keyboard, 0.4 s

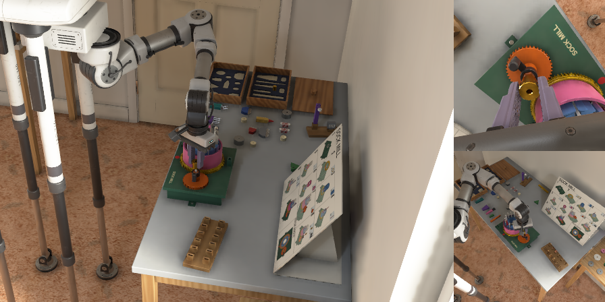R -37 1140 1480, 0 100 0, -78 0 62, 24. Base. Camera 1272, 3 59 80, 100 -5 0

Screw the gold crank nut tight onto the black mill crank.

> f9 x24
